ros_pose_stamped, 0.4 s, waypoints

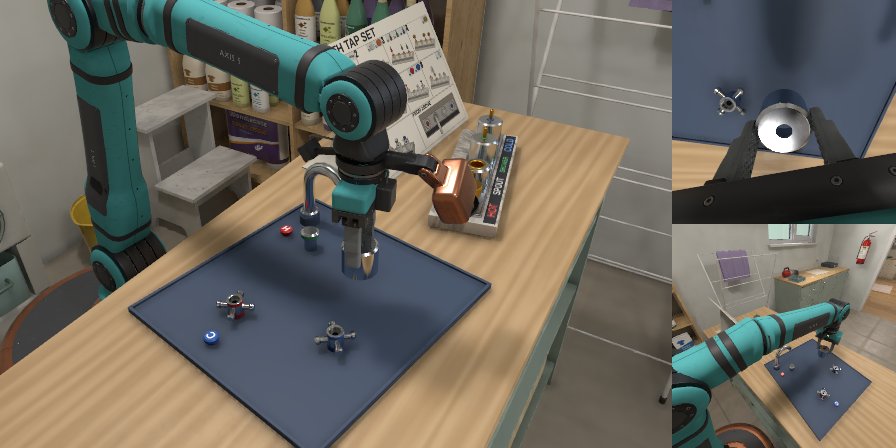R 583 -388 127, -1 0 -100, 32 95 -1, 53. Base. Camera 567 -1077 652, -2 82 -58, 100 2 -1
pose: {position: {x: 0.5826, y: -0.3881, z: 0.1267}, orientation: {x: -0.162, y: -0.987, z: 0.002, w: 0.005}}
gripper: {position: 0.0530}
base: {forward: 0.0000, left: 0.0000, turn_left: 0.000}

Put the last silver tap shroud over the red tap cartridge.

pose: {position: {x: 0.6889, y: -0.2534, z: 0.1565}, orientation: {x: -0.162, y: -0.987, z: -0.002, w: 0.003}}
gripper: {position: 0.0430}
